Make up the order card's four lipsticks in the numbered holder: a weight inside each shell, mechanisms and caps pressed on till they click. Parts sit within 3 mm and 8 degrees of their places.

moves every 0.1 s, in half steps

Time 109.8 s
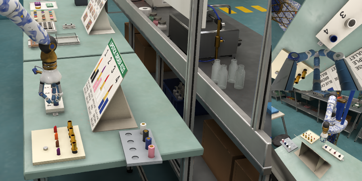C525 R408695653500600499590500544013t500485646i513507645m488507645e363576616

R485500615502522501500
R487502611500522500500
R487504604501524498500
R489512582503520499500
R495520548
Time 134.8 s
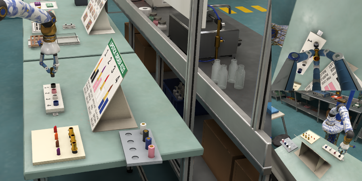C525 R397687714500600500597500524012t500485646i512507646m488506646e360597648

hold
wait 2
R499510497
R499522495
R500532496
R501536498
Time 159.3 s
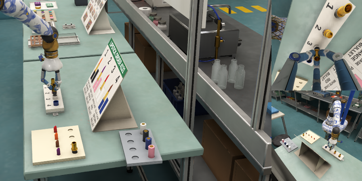C525 R404694682500600500597500524012t500487646i512507646m487507646e363584631

R501508498
hold
hold
R500500500
R500504500
R500508500
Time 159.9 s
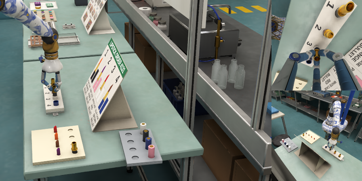C525 R404696682500600500597500524012t500487646i512507646m487507646e364584631

R500510500
R500512500
R500512500
R500510500
R498510499
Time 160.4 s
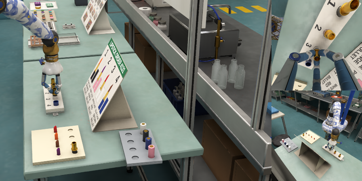C525 R404699682500600500597500524012t500487646i512507646m487507646e365586632

R498510499
R500510500
R500510500
R500512500t500511495i486492492m515492491
R500516500
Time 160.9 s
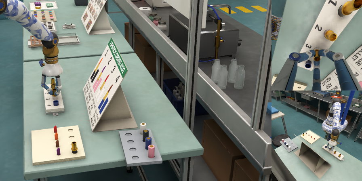C525 R404701682500600501597500524012t500487646i512507646m487507646e365587633

R500520500
R500522500
R498526499
R502500501500500500500
R500500500
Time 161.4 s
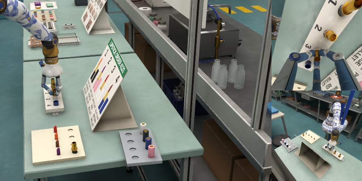C525 R405701683501600501597499524012t500487646i512507646m487507645e365587633

hold
Rt500512494m514492493
R500502500499500502500
R500502500
Rt500509495i488493493m511493494
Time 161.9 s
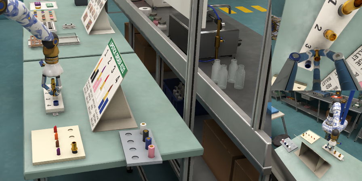C525 R404701682500600500597500524012t500487646i512507646m487507646e365587633

Rt500504498i495497498m504497498
R498500499t500499500i501500500m500500499
Rt500499500i501501500m499501500
Rt500498500i501501500m499501500
R500498500t500498500i502501500m498501500
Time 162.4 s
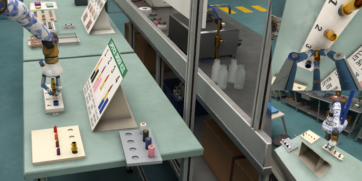C525 R404701682500600500597500524016t500484646i514508646m486508646e365587633

R500494500t500494500i504502500m496503500
R500478500i504503500m495503500
R502460497i503502500m497502501
R510450476
R518450446
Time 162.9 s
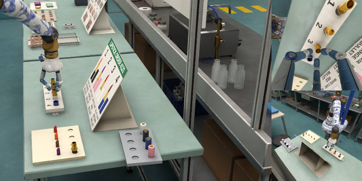C525 R406693679500600501597500524027t500479647i518510646m481511646e363583630

R528466417
R535484402
R538498397
R539500395
R537502394
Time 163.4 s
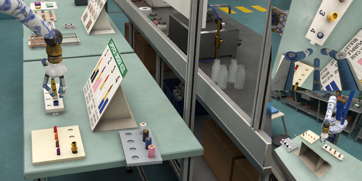C525 R414690653500600501597500524027t500479647i518511646m481511646e364576616

R537502394
R537502394
R537500394
R536500396
R536502396
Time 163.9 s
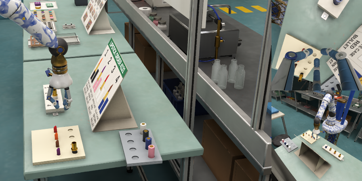C525 R424690626500600501597500524027t500479647i518511646m481511646e367574604

R537502394
R537502394
R537502394
R536502396
R539502395
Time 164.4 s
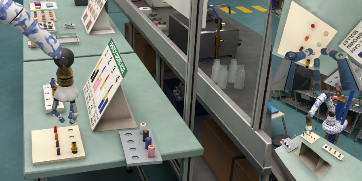C525 R433691598499600501597500524027t500479647i518511646m481511646e371576593

R536504396
R535506402
R532508412
R522516439
R511524469
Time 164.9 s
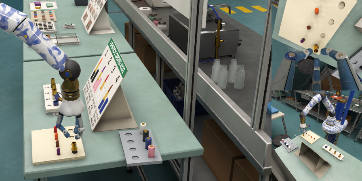C525 R441694577499600501597501524027t500479647i518511646m481511646e377580583

R503518490
hold
hold
hold
hold
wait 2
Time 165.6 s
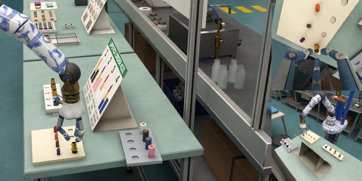C525 R441695576500600500597500524027t500479647i518511646m481511646e378581583

R498510499
R497522501
R499530502
R500534500
R498532499
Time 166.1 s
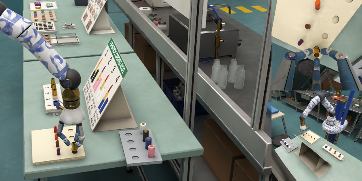C525 R441702576500600500597500524027t500479647i518511646m481511646e381584582

R498524499
R499514502
hold
hold
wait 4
Rt500505500i496498500m505497500
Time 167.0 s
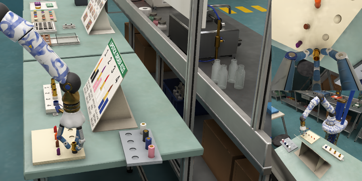C525 R441705576500600500597500524027t500479647i518510646m481511647e383586582

Rt500510500i491495500m509495500
Rt500503499i496498499m504498499
Rt500501500i499500500m501499500
Rt500503499i498499499m503498498
Rt500508498i492495497m509494496
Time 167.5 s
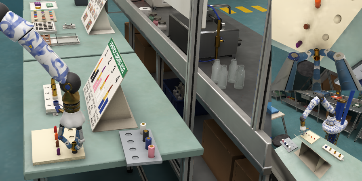C525 R441705576500600500597500524015t500485647i513508646m486508646e383586582

Rt500512495i486492493m515491492
Rt500513494i485491492m516490491
R500488500t500509496i490495495m510493495
R500470500
R496448511
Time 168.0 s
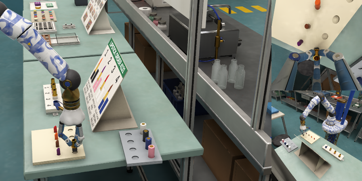C525 R440701576500600500597500524012t500486647i512507646m487508646e381584582

R488434532
R480436558m511493494
R471454580t500510495i488494494m513492493
R464474595t500512494i487493493m514491492
R463486601t500510495i488494494m512492493
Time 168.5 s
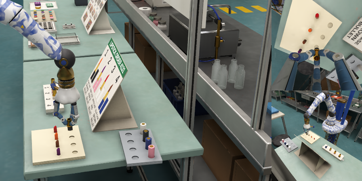C525 R434688595500600500597500524012t500486646i512507646m488508646e371576590

R463490601t500509496i490494495m510492494
R463492601t500508496i490495495m510493495
R463492601
R462492603
R462492603
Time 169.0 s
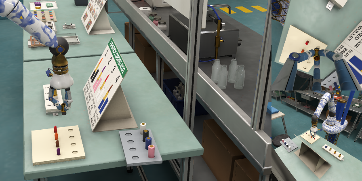C525 R424686622500600500597500524012t500486646i512507646m488508647e365573600

R463490601
R465490602
R463492601
R463492601
R463492601
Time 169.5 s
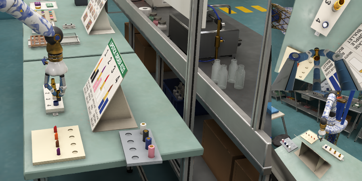C525 R415684649500600500597500524012t500486646i512507646m488508647e362573610

R464494600
R466498592
R475506569
R485518540
R494520518
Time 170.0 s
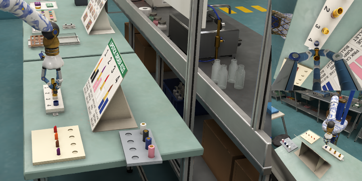C525 R409685666500600500597500524012t500486646i512507646m488508647e361576620

hold
hold
hold
hold
hold
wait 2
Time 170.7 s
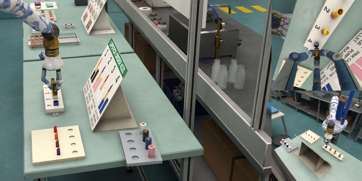C525 R409687667500600500597500524012t500486646i512507646m488508647e362577620

R498518499
R497534498
R498542499
R498538499
R500524500
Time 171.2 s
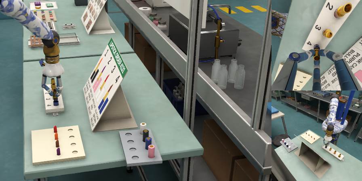C525 R408695667500600500597500524012t500486646i512507646m488508647e364579623

hold
R501500498
hold
Rm510492494
hold
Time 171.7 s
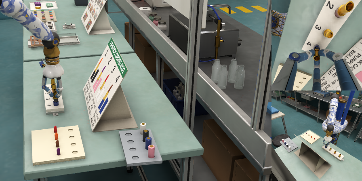C525 R408696666500600500597500524012t500486646i512507646m487508647e365580623

R500502500
R500506500
R500510500
R500510500
R500510500
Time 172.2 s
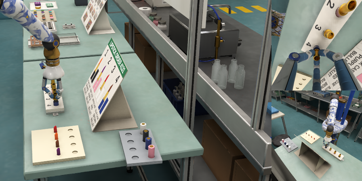C525 R408698667500600500597500524012t500486646i512507646m487507647e365581624

R500510500
R498512499
R498512499
R500512500
R500510500
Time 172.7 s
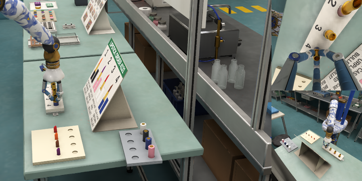C525 R408701667500600500597500524012t500486646i512507646m487507647e367582625

R500510500t500509496m511492494
R500514500t500510495i488494493m512492492
R500518500t500511495i487493493m514491492
R500520500t500512494i486493492m514490491
R500522500
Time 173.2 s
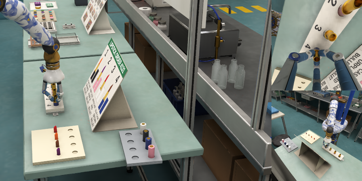C525 R408702667500600501597500524012t500486646i511507645m487507646e367583625

R498526499i487492493m515491492
R502500501
R500498500
hold
R498504499
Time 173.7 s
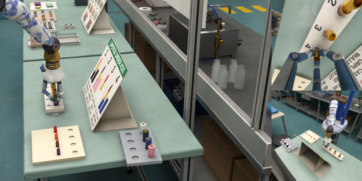C525 R408701667500600500597500524012t500486646i512507646m488507646e367583625

hold
hold
R498502499t500508497i490495495m510494495
Rt500502499i497498499m503498499
R498500499t500499500i501500500m499500500
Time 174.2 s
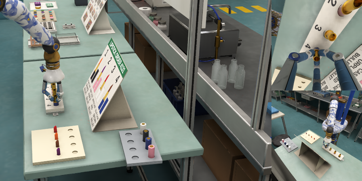C525 R408701667500600500597500524013t500485647i512507646m487508646e367582625

Ri501501500m499501500
R500498500t500499500i502501500m498501500
R500494500t500498500i502501500m498501500
R500476500t500497500i502501500m498501500
R501458494
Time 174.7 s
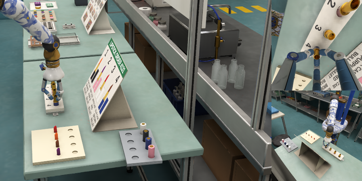C525 R408698667500600500597500524020t500482647i515508646m485509646e366581624

R506450466i502501500
R511456434t500499500m499500500
R516474410t500499500
R518492395
R520504388
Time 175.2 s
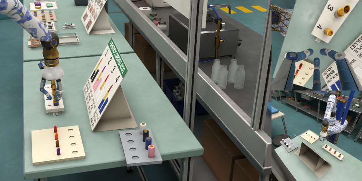C525 R412691646500600501597500524022t500480647i516509646m484509646e362574613

R520508384i501501501m499501500
R521508387
R521508387
R521508387
R518510387
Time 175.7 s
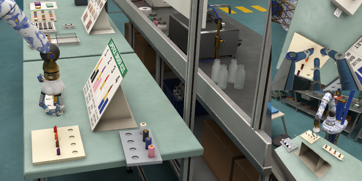C525 R416693619500600501597500524024t500480647i517510647m483510646e363572600

R517512394
R517516405
R512522437
R505524468
R502516489
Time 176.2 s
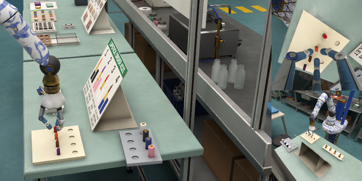C525 R419698599500600501597500524024t500480647i517510647m483510646e367573593

hold
hold
hold
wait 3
R502516501
R502534501
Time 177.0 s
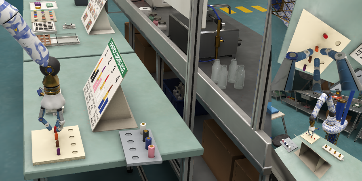C525 R420700599500600500597500524024t500480647i517510647m483510646e369574593

R502540501
R500536500
R497522501
hold
hold
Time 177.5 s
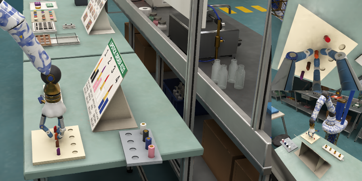C525 R420707599500600500597500524024t500480647i517510647m483510646e374578593

hold
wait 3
Rt500505500i495497500m504497500
hold
Rt500505500i495497500
Rt500505500i495497499m504498500
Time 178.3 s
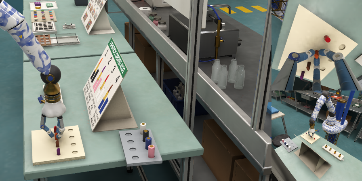C525 R420707599500600500597500524014t500485647i513507647m486508647e374577593

Rt500505500i495497499m504498500
Rt500505500i495497500m504498500
Rt500500499i498499500m500500499
Rt500504498i496498497m505497497
Rt500506496i493496495m508495495
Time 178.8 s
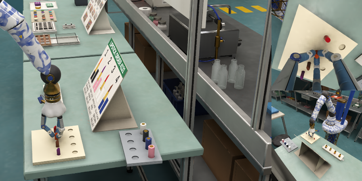C525 R420707599500600500597500524008t500488647i509505646m488507646e374577593

Rt500505498i496498497m506497497
R500488500
R500470500t500503499
R498450511m505496498
R495434532500498500500
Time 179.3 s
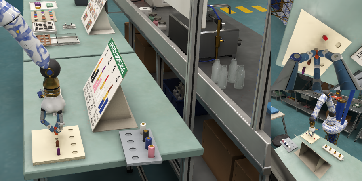C525 R419701600500600500597500524008t500489647i509506646m488507646e370575593

R489436558
R484452581t500505498i495497498m506496497
R479470597t500505497i494497497
R480480604500498500500t500506497m507495496
R477486605
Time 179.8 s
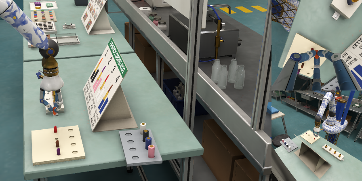C525 R415689624500600500597500525008t500489646i509505646m488507647e361570601

R477488605t500505498
R479488606
R479488606502498501500
R479488606
R478488603
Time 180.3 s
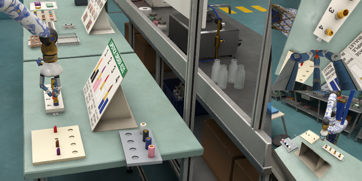C525 R409686652500600500596500526008t500489647i509505646m489507647e360572612

R478488603500498500500
R477488605
R479488606
R480488604
R478488603503498499500
